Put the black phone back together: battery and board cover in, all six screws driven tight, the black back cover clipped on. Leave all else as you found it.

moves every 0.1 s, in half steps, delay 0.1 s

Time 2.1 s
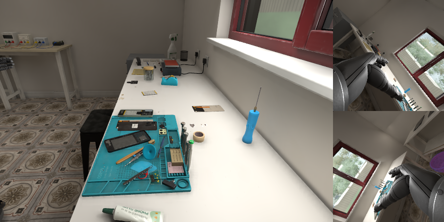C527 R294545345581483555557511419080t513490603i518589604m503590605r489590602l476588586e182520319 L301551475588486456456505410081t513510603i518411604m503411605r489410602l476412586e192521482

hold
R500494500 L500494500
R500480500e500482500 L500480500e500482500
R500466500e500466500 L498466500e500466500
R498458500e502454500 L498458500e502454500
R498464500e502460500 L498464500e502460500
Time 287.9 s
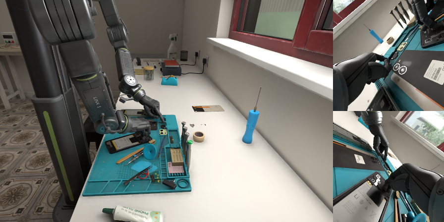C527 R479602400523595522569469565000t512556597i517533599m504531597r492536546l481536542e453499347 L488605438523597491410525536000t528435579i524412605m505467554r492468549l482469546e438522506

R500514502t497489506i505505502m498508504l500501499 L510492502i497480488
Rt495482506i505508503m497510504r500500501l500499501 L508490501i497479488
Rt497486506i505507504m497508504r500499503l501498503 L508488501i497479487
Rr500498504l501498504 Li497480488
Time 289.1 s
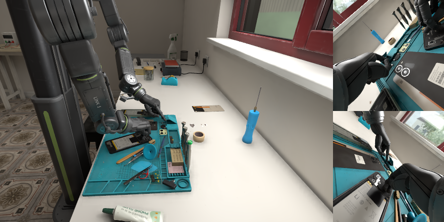C527 R479602400523595522569469565000t512556596i517532599m504531597r492535548l482535543e454499347 L489603438524597491410526535000t528435579i524409604m505467554r492468549l482469546e438522507

Rm499491494 L518476501i501498498
Rt505516485i498492496m498495496r500501498l500501498 L522474501i501497498
Rt503510491i500496499m498498498 L524476502i500497498
Rt502503496i501500502m498501500 L528478502i500497498
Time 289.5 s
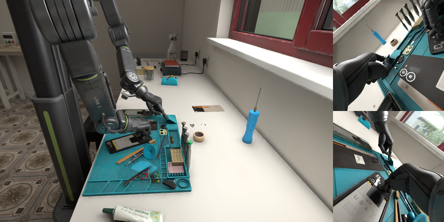C527 R479602400522595522569469565000t512556595i517532599m504530597r492536546l482535542e453499346 L492599438524597491410526534000t528435579i524411604m505467554r492468549l482469546e440521509

Rt500496502i502503503m498505503r500501498l500501499 L530482503i500496498
Rt498489507i504507504m499510505l500501499 L532486503
R498514502t497485509i505509504m498512506r499501500l500501500 L532490503
Rm497509504r500499502l501499502 L528494502
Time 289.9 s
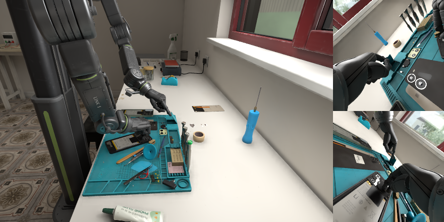C527 R480602400523595522569469565000t511553597i517533600m504534599r492537545l481536541e453499346 L496596438525597491410526534000t528435579i524411604m505467554r492468549l482469546e442520510

Ri505509504r500499504l501498503 L520496501
Rt499489505i505509504r500498504l501498504 L514498500
Rt498489505r500499503
Rr500499502
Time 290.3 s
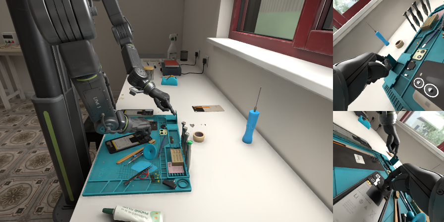C527 R480602400523595522569469565000t511550600i518534599m503538600r492535549l482534544e453499346 L500596438524597491410526534000t528435579i524411604m505467554r492468549l482469546e444520510

Ri505509504m499503501
Rt498489504r500500501l500499501
R497514504
Ri505508504
Rt499499500i504505504m500499501
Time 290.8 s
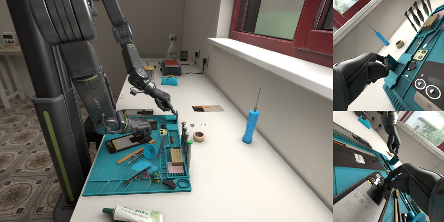C527 R480602400523595521569469565000t511549601i518535598m503539600r492535551l482533546e453499347 L500596438524597491410526534000t528435579i524411604m505467554r492468549l482469546e444520510

Rt502516488i500498500m499492496
Rt506528473i498491496m499485491r500500499l500501499
R498510502t506527473i498490496m498484490r500500498
R498498502t504523477i498490496m497487492l501501498 L504500501
R498482498t505519481i498489495m498490494r500500498l500501498 L510500502
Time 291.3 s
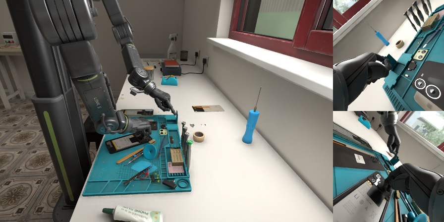C527 R479602400523595522569469565000t513557595i517533598m504532597r492535549l482534545e453499346 L500596438524597491410526534000t528435579i524411604m505467554r492468549l482469546e444520510

R501456496i497488494r500501498 L512498502
R504432488500502500500t506520482i497486492m499491495 L510494502
R508418473500510500500t503509493i500495496m499500499r500500501l500499501 L502486502
R515416456500520500500t500485507i504511502m500516505r500499503l501498503e487430441 L491476505500500500500
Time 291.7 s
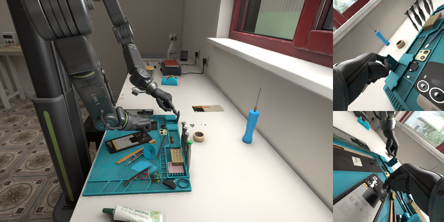C527 R480595399522595521569469565000t512556595i518535601m504531598r492536548l482535543e452493340 L502595438524597491410526534000t528435579i524411604m505467554r492468549l482469546e445520510

R522420439500526502500t498466511i505523502m500525506r500498507l501497504 L483460516
R525424429500528502500t498465512m500524506l501499505 L477450529
R528426423499530504500t497465513i505521503m498524507 L477444543500504502500
R526426423499530504500t496469509m498519505 L484446550502510502500
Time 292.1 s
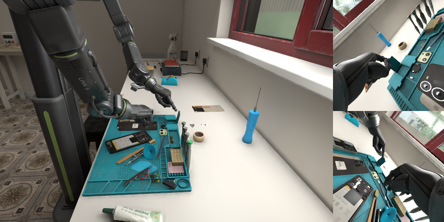C527 R483583388524596517578470555000t514548599i520547601m504543598r492534554l482532548e449481331 L500589441524597491409526534000t528435579i524411604m505467554r492468549l482469546e444518518

R526426423498530502500m499511503r500500501l500500501 L506460552505526505500
R526428425498530502500t500493499i499502501m501504501 L528476551507538509500
R523436431498526502500t501498499m501501501 L540488541507544509500e584440556
R522444439500524502500m501500501 L540492531505544509500e632408537
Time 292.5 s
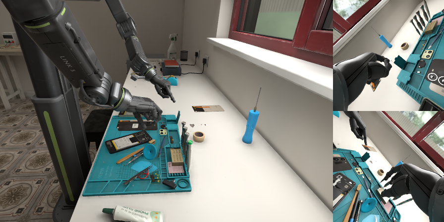C527 R488571376525596512587473542026t510520606i522559603m503560604r492534555l482533550e444470325 L501583448520598491414522547000t528435579i524411604m505467554r492468549l482469546e451512529

R519448446500520502500t501499499i499500501m501499501 L538494530505540509500e660382515
R519448446500522502500t501500499 L544496541508542511500e660366497
R519446444498522502500t501500499i499500501 L552498555510548512500e630374486
R516450450498520500500 L558496558512552514500e596394481
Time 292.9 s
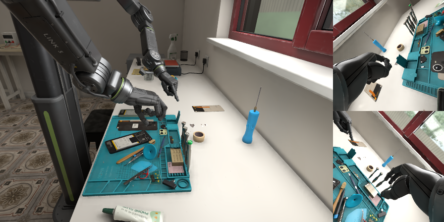C527 R491562366524597509592474531026t511520605i521559605m504559605r492534555l482533550e439461322 L507582452513599489427517567000t528435579i524411604m505467554r492468549l482469546e474494530

R510460461500516500500t501500500i499500501m501500501 L558494556512556514500e570416477
R506476477500510500500t501500500 L559494550512556514500
L557494548510556514500
L556494545510554514500e514492478
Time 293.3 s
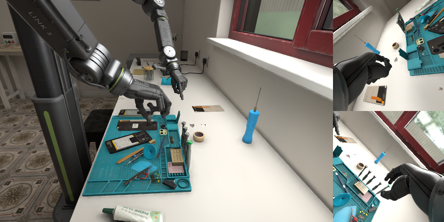C527 R493557360525597507594474523026t512520605i520559606m505559606r492534555l482533550e436457321 L516582461504600493450508586000t528435579i524411604m505467554r492468549l482469546e483483527

R500498500 L550494542510552512500e501512478
L541496537511542510500e496522477
L528498531509532507500
L515498521505520505500
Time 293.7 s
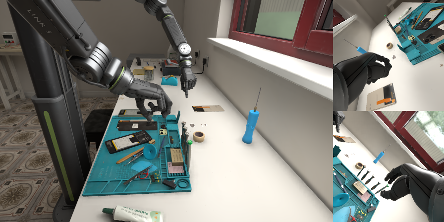C527 R494556359525597506594475523026t512520605i520559606m505559606r492534555l482533550e436457320 L525581467496600498475501597000t528435579i524411604m505467554r492468549l482469546e483485523

L504498511502510502500
hold
hold
hold
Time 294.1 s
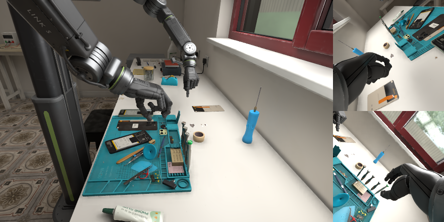C527 R494556359525597506594475523026t512520605i520559606m505559606r492534555l482533550e436457320 L526581469494600500481499598000t528435579i524411604m505467554r492468549l482469546e483486522

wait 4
L496498501
hold
hold
hold
R508504499500500502500
R523510494499500506500 L498498502
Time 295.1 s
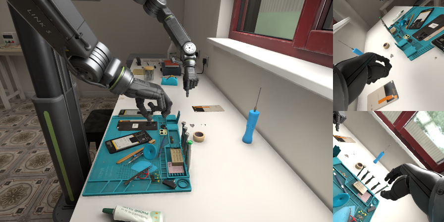C527 R494557359524597506594475523026t512520605i520559606m505559606r492534555l482533550e436457321 L526581469495600500481499598000t528435579i524411604m505467554r492468549l482469546e483486523

R542520488500500512500
R557526483499500516500 L498498502
R568532478499498518500
R572534477499498520500
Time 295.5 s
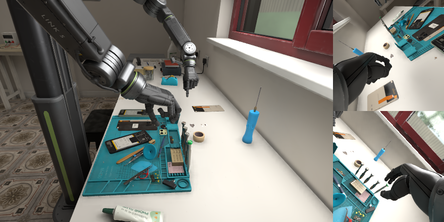C527 R502561357517598507596482523026t512520605i520559606m505559606r492534555l482533550e440460322 L526581469495600500481499598000t528435579i524411604m505467554r492468549l482469546e483486523

R574538479499500518500
R569542485499500516500
R554550490
R537558496499500506500
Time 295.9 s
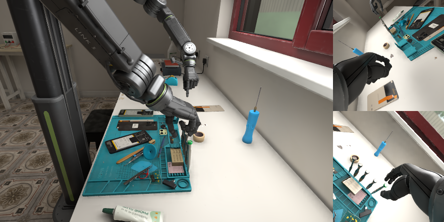C527 R513568353507599507597491524026t512520605i520559606m505559606r492534555l482533550e448466325 L526581469495600500481499598000t528435579i524411604m505467554r492468549l482469546e483486523

R518564501
R508564503
R501556504
R498546502
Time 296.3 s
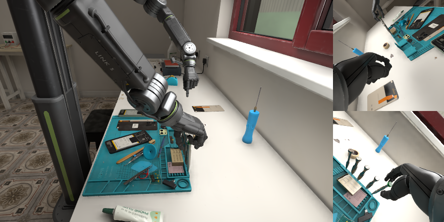C527 R516578353506600507597493524026t512520605i520559606m505559606r492534555l482533550e451476329 L526581469495600500481499598000t528435579i524411604m505467554r492468549l482469546e483486523

R498534502
R498526502
R498516502
hold
